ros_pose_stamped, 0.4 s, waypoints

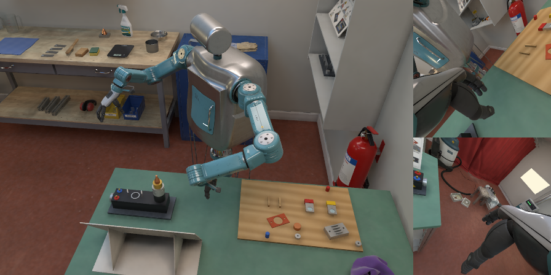R 472 -315 249, 0 0 -100, 100 0 0, 96, tips 15 -12 123, 21 106 124, 4 106 125. L 321 354 185, 0 1 -100, 79 61 1, 38, tips 15 -20 125, 23 -73 126, 6 -73 125. Base. Camera 866 1157 1283, -43 -64 -64, -83 56 -1
right_pose: {position: {x: 0.4715, y: -0.3147, z: 0.2493}, orientation: {x: -0.707, y: -0.707, z: 0.000, w: 0.000}}
right_gripper: {position: 0.0960}
right_thumb: {thumb_x: 0.0150, thumb_y: -0.0120, thumb_z: 0.1231}
right_index: {index_x: 0.0212, index_y: 0.1056, index_z: 0.1243}
right_middle: {middle_x: 0.0040, middle_y: 0.1063, middle_z: 0.1253}
left_pose: {position: {x: 0.3213, y: 0.3542, z: 0.1850}, orientation: {x: 0.443, y: 0.897, z: 0.003, w: 0.000}}
left_gripper: {position: 0.0377}
left_thumb: {thumb_x: 0.0154, thumb_y: -0.0204, thumb_z: 0.1247}
left_index: {index_x: 0.0234, index_y: -0.0731, index_z: 0.1256}
left_middle: {middle_x: 0.0059, middle_y: -0.0731, middle_z: 0.1253}
base: {forward: 0.0000, left: 0.0000, turn_left: 0.000}

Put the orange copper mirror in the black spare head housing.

right_pose: {position: {x: 0.4717, y: -0.3148, z: 0.2492}, orientation: {x: -0.707, y: -0.707, z: 0.000, w: 0.000}}
left_pose: {position: {x: 0.2189, y: 0.4517, z: 0.1539}, orientation: {x: 0.218, y: 0.976, z: 0.001, w: 0.000}}
left_gripper: {position: 0.0375}
left_thumb: {thumb_x: 0.0158, thumb_y: -0.0207, thumb_z: 0.1247}
left_index: {index_x: 0.0234, index_y: -0.0732, index_z: 0.1256}
left_middle: {middle_x: 0.0059, middle_y: -0.0732, middle_z: 0.1253}
